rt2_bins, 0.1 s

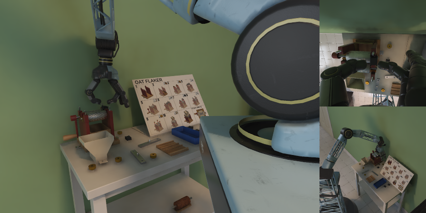R 558 -610 972, 13 1 -99, -79 -61 -11, 26, tips 0 -27 157, 30 99 174, 0 23 160, -30 100 174. Base. Camera 216 295 1155, 9 -97 -22, -100 -9 -4

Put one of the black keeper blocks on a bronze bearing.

0 128 128 129 128 128 128 211 128 128 128 128 131 126 128 128 128 128 131 126 128 128 128
